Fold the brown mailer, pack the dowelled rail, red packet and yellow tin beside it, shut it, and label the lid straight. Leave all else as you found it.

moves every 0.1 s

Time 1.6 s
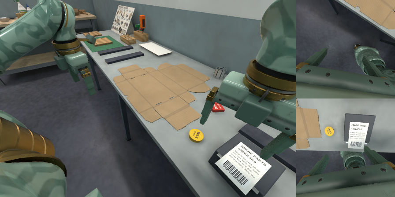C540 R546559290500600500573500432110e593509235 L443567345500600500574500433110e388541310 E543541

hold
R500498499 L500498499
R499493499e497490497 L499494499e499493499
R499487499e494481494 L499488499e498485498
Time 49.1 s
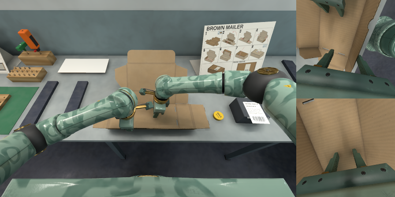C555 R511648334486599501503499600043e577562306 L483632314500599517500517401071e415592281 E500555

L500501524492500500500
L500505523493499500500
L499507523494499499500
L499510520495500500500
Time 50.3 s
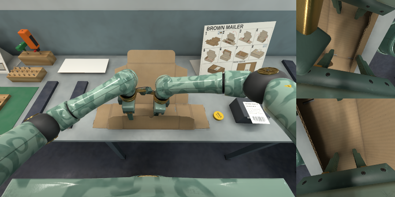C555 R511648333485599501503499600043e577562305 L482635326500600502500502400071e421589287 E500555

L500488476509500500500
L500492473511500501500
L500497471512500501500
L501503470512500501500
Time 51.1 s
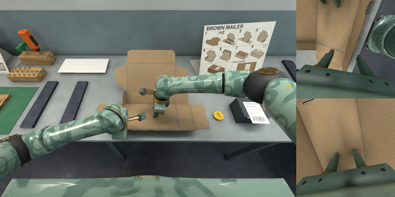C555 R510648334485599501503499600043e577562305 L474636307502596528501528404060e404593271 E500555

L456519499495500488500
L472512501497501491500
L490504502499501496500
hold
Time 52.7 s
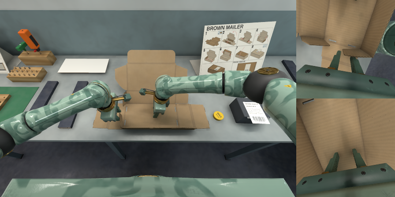C555 R511648334486599501503499600043e577562305 L469636322514598514501514401020e397585276 E500555

L532509500495500501500
L530511495495501502500
L525511489496501502500
L521511485496500502500
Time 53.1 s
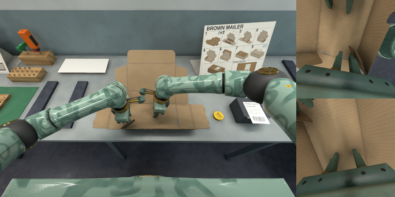C555 R511648333486599501503499600043e577562305 L480640319511599507500507400020e409588282 E500555

L513510484497500502500
L508508487498500501500
L504505491
L501501497
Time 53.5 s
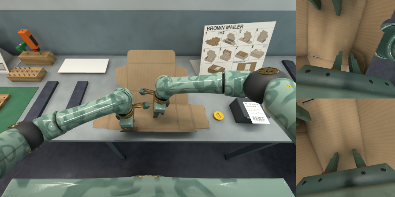C555 R511648334486599501503499600043e577562305 L484643314510599505500505400020e412590282 E500555

L496497508501500499500
L490492517502500499500
L479487521504500498500e484494497
L470484518506499497500
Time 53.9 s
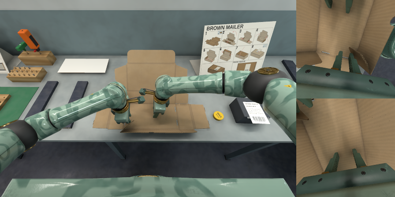C555 R510648333485599501503499600043e577562305 L477639320512599509500509400020e408588281 E500555

L464486510506499497500
L464488502506499498519
L471481499504500499500
L480470500502500500507
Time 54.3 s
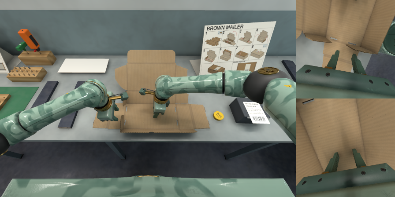C555 R511648334486599501503499600043e578562305 L464631321515598516501516401045e395583275 E500555

L495465504500500500500
L509468507497500500532
L525481511493501500500
L536495514490501500526
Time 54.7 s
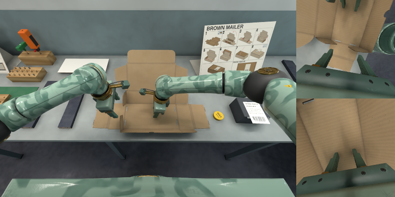C555 R511648334486599501503499600043e578562305 L470621324515598511500511401091e396578282 E500555

L541508513490501500500
L540517511491501500500
L533529506
L526540503498501500500e530523495
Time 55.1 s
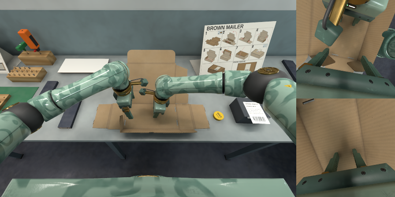C555 R510648333485599501503499600043e577562305 L485630328514599500499500400100e413580291 E500555

L516549501
L509550500
L503536500
L501519500
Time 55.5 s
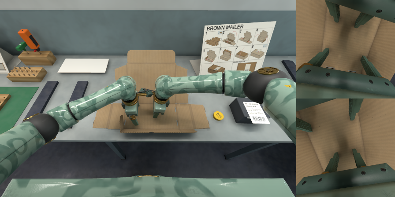C555 R511648333486599501503499600043e577562305 L488646328514599499498500400100e421589287 E500555

L499509500
L499508500
L499506500
hold
hold
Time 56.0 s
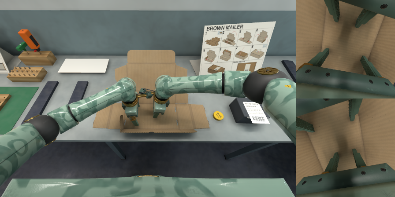C555 R511648334485599501503499600043e577562306 L489648328514599501499501400099e421590286 E500555

R501487498 L499508500
R503466497499499500507 L499509500
R510453498 L499510500
R520456494500499500513
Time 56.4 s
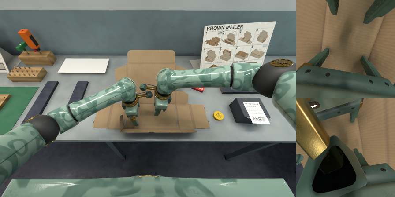C555 R512636332485599501502500600050e582555307 L489648329514599501499501400099e421590287 E500555

R529461491e535469495
R534466487500499500500
R535477479502499500500
R534487471505500500500
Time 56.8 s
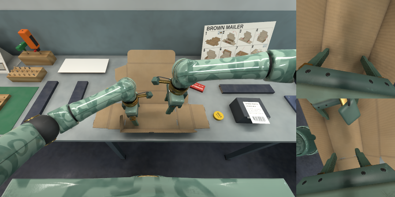C555 R525622326485599503501497600058e598544303 L489648328514599501499501400099e421590287 E500555

R533496464507501500500
R532501461508502500503
R531502460508502500500
R531503460508501500500
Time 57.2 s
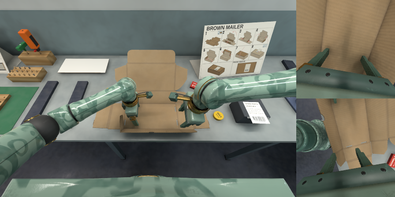C555 R539622310485598515503486599061e614544291 L489648328514599501499501400099e421590287 E500555

R528506464507501499500
R524512471506501500500
R515526488504501500500
R507539504
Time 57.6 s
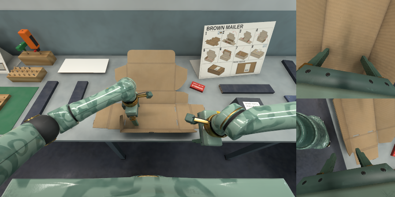C555 R548627299486596524504476597061e624549279 L488648329514599501499501400099e421590287 E500555

R502543519
R502537527500500500500
R505517530
R507497530499500500500e498488507
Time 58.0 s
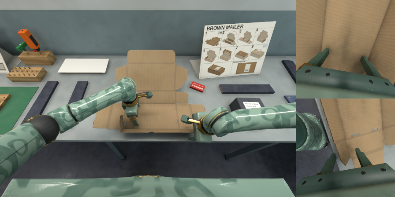C555 R550641307486596524504476597061e620555281 L489648328514599501499501400099e421590287 E500555

R504486530498500500500e497482510
R497485528496499500500
R488486526495499500500
R479488524495499500500
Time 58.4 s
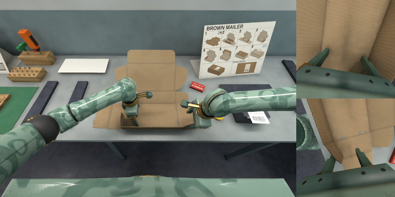C555 R549636318486597519503481598061e617549287 L488648328514599501499501400099e421590287 E500555

R471494519495500500500
R467501514495500499500
R468508507495499498500
R469512499495499498500
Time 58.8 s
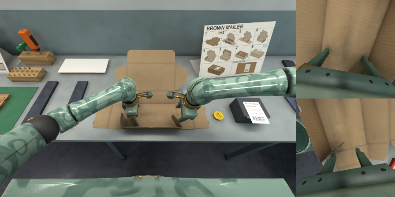C555 R537635324487598512502488599061e605549297 L489648328514599501499501400099e421590287 E500555

R474515492495500498500
R480515488496500498500
R487514487497500499500
R493510489
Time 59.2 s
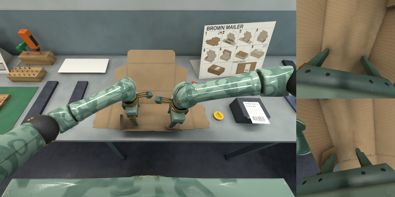C555 R528641320490599506501494600061e596553302 L489648328514599501499501400099e421590287 E500555

R497506492499500500500
R499503497
R503497507501500501500
R508490515502500501500
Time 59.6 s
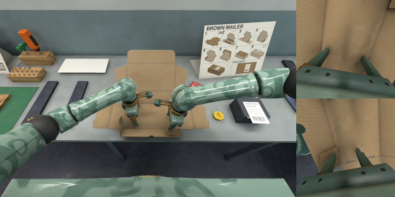C555 R528642319490599506501494600061e596553302 L489648328514599501499501400099e421590287 E500555

R521484518504501502500
R531481516506501503500
R537484506506501503500
R538489497506501502500e537489474
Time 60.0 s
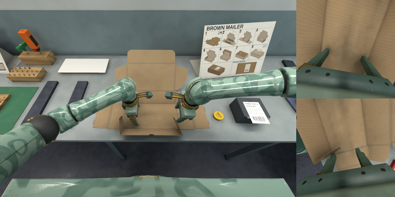C555 R539635324487598513503487599061e608549296 L489648328514599501499501400099e421590287 E500555

R540488496504501501500
R541485501502500501500
R542487508500499502500
R539492516497499504500
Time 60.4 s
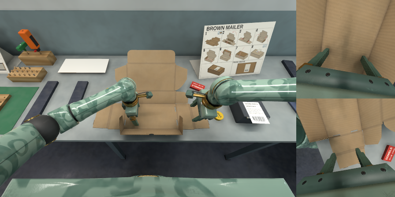C555 R556629323484597517503483598061e622544283 L489648329514599501499501400099e421590287 E500555

R530503524491498509500
R520513531486496515500
R511519536485495519500
R504521538486495519500
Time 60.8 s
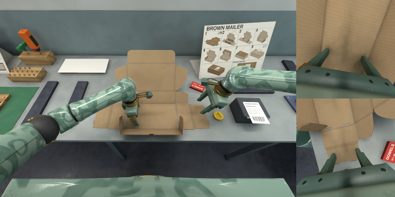C555 R566633335466594500500500600061e621547283 L489648328514599501499501400099e421590287 E500555

R493521539491496514500
R485520537495498508500
R488513524
hold
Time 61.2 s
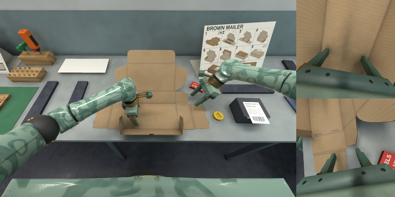C555 R563640349453588490496510599061e607558293 L489648328514599501499501400099e422590286 E500555

hold
hold
R499501501500500500500
hold
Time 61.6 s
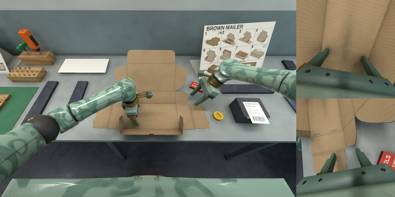C555 R563640349453588490496509600061e607558294 L489648329514599501499501400099e421590287 E500555

R494502502
R484505503
R476507503
R474508503
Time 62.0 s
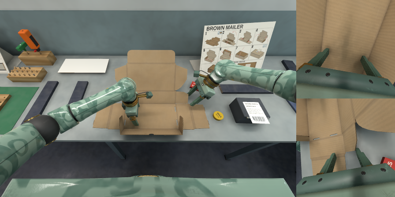C555 R557642349453588490496509600061e603559295 L489648329514599501499501400099e421590287 E500555

R480503499
R491496490501500499500e509490498
R498489482502501497500e521480493
R498485477503502494500
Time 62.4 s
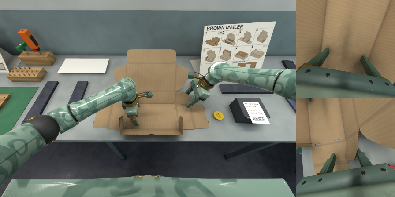C555 R552641346455589492497507600061e606556295 L489648328514599501499501400099e421590287 E500555

R491483477505503492500
R482484479506502491500
R475490482506502490500
R469497486504501490500
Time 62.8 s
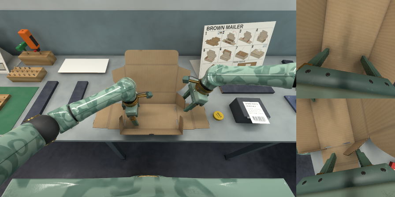C555 R545634337467594502501499600061e609545295 L488648329514599501499501400099e421590287 E500555

R467505491503501491500
R468512498502500492500
R472515504501500492500
R478517510500500492500
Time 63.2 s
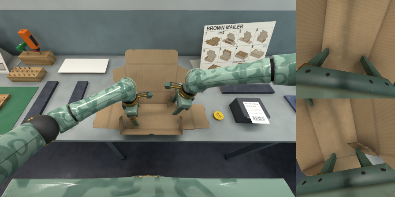C555 R533638335479598505502495600061e597545303 L489648328514599501499501400099e421590287 E500555

R484516513500500494500
R490513513500500496500
R496508511e487503504
R499505507
